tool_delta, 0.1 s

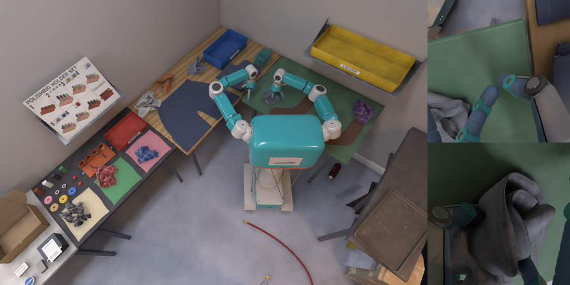R 356 1530 1169, -5 99 -10, -51 -11 -85, 27, tips 0 -25 121, 85 0 118, 0 15 120, -82 0 120. L 159 1455 1169, -1 100 0, -99 -1 15, 3, tips 0 8 123, 96 0 109, 0 -8 123, -96 0 109. Base. Camera 2350, -7 89 45, 100 8 0

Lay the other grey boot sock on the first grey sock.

R500503500501500499501t500500501i501500499m500500501r493500495 L500500500500500500501t500500500i500500500m500499500r500500500 B500500500
